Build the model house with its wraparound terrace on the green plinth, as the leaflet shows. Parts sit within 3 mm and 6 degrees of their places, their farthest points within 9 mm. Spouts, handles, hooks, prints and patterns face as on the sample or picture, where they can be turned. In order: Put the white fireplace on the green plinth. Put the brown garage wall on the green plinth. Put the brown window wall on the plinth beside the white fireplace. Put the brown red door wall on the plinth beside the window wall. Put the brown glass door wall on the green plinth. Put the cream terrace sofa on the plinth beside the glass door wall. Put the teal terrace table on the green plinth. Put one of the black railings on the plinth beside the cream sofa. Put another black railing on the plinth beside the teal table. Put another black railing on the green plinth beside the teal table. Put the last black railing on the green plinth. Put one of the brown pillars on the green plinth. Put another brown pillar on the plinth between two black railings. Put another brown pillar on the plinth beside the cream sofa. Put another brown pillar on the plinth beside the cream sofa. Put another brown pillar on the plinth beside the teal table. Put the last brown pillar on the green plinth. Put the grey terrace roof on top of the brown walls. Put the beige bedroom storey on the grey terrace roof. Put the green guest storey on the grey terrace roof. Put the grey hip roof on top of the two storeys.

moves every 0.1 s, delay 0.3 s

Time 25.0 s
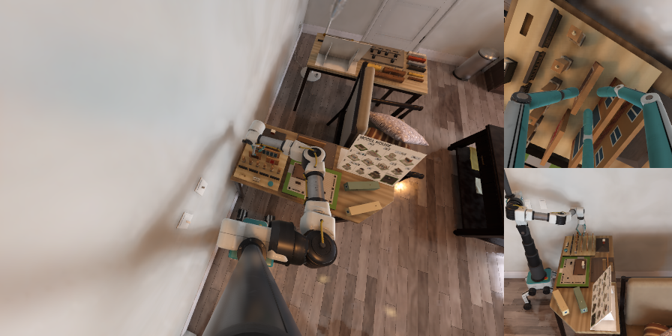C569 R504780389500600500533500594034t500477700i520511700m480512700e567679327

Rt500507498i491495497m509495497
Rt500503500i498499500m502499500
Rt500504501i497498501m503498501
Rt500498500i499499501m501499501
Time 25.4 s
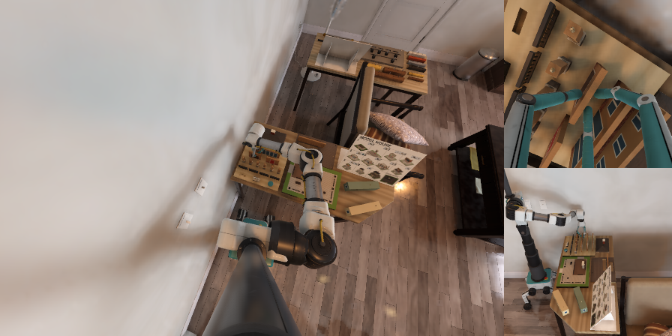C569 R504785388500600500533500594021t500483699i514508699m485509699e566682326

Rt500498500i497497500m504498500
Rt500507498i494496498m506496498
Rt500516495i485491493m515491493
Rt500522492i477487489m522487489
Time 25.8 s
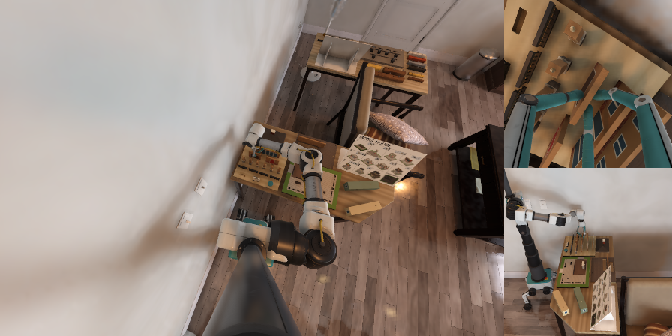C569 R504785388500600500533500594015t500484699i511506699m489507699e566682326

Rt500521492i481485490m519486490
R499496499t500521492i484485491m517486491
R499491499m516486491
R499480499e506488502
R499467499t500520493m515486492e510479503
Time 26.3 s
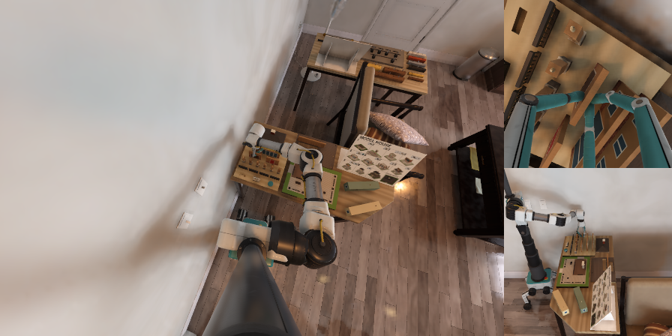C569 R504785388500600500533500594005t500488698i504505697m495505697e566682326

R499457499i485484492m515485492
R499453499
R498461498
R499474499i487485492m513486493
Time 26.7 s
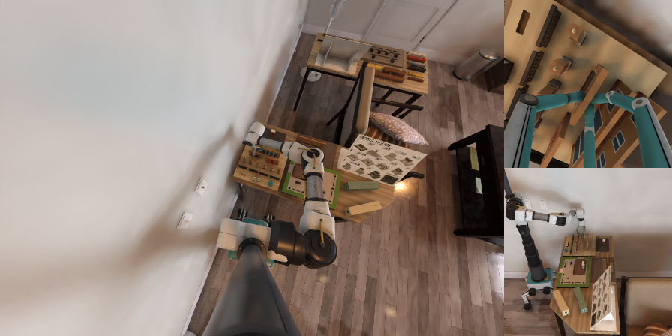C569 R504779388500600500533500594004t500488699i504505697m495505697e568677327

R499487499500500500500
Rt500519493i489485493m512486493
hold
Ri490485493m511487494
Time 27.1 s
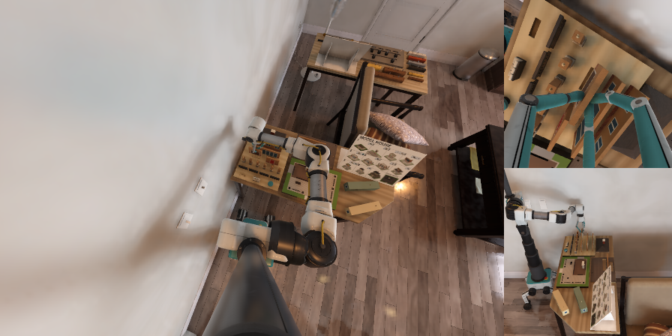C569 R504768388500600500533500594004t500488699i504505697m495505697e571672328

hold
R500494498500501500500t500518493i485489492m515490492
R503485497500503500500
R514475493500509500500
R529470487500518500500
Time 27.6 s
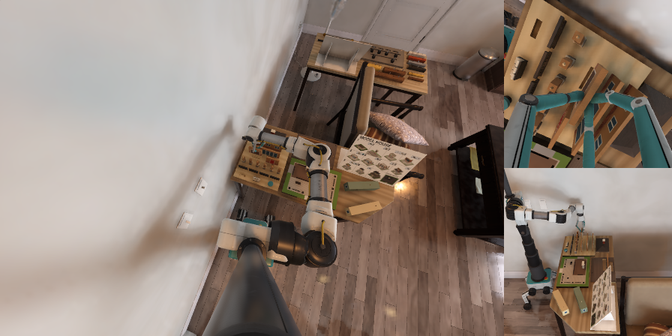C569 R504767388500600500533500594004t500488699i504505697m495505697e571672328

R545471482500528501500t500519493i484487491m516488492e552483485
R557476477500535501500
R564484474500539501500
R566490473500541501500
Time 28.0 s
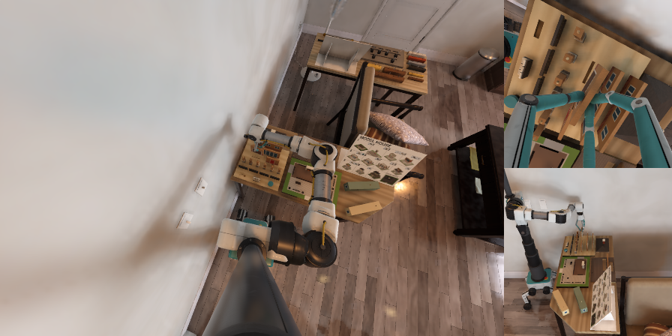C569 R511760386500600501547499588005t500488698i504505697m495506697e580668326

R567495472500542501500e560498464
R567498472499543501500e557497461
R566500473499542501500
R566502473499542501500
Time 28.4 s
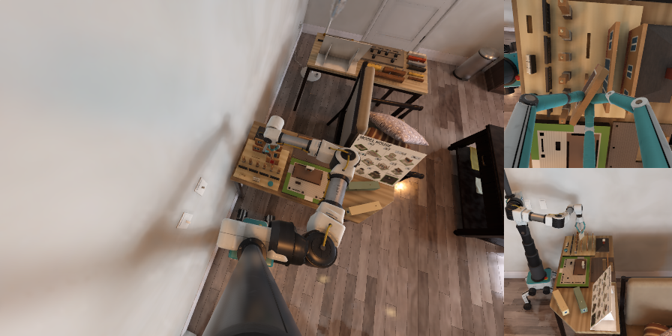C569 R531756378498600502579500561005t500488698i504505697m495506697e600666317

R564506473499541500500
R563511474499540500500
R559517475499537500500
R554525478500534500500e530508460
